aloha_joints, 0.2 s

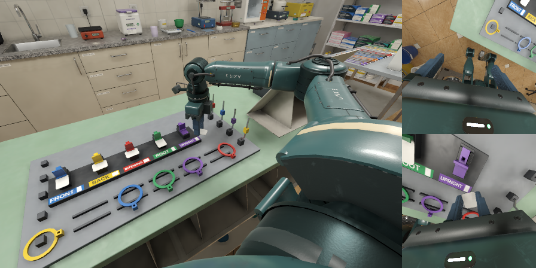R joints 90 67 -95 93 -90 87 -1, 461 -393 70, -2 0 -100, 46 -89 -1, 30. L joints 125 52 -94 114 119 -102 64, 362 206 285, 0 0 -100, 0 -100 0, 110. Torso joints 367. Base. Head -43 40. Camera 91 -58 465, 56 -52 -64, -68 -73 0
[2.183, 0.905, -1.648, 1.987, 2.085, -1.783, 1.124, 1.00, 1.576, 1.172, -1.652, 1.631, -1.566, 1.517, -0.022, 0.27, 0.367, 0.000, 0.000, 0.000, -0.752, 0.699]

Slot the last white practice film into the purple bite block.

[2.186, 0.905, -1.652, 1.986, 2.086, -1.781, 1.122, 1.00, 1.613, 1.092, -1.682, 1.565, -1.538, 1.524, 0.321, 0.00, 0.367, 0.000, 0.000, 0.000, -0.749, 0.698]
